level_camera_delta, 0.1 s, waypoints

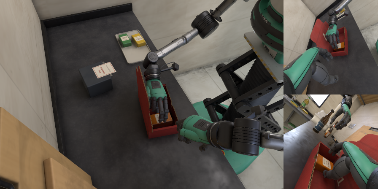R 70 700 442, 2 83 -56, 17 -55 -81, 58, tips 15 10 125, 24 83 125, 7 83 125, -10 40 66, -21 39 59. L 153 586 286, 0 100 0, 65 1 -76, 55, tips 15 -12 125, 24 -82 125, 7 -82 125, -10 -40 66, -21 -39 59. Base. Camera 743, 0 79 61, 100 0 0

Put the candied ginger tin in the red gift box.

R504496486485500497501t500500500i500499500m500500500r500500500l500500499 L500500500500500500499t500499500i500500500m500501500r500500499l499500500 B500500500
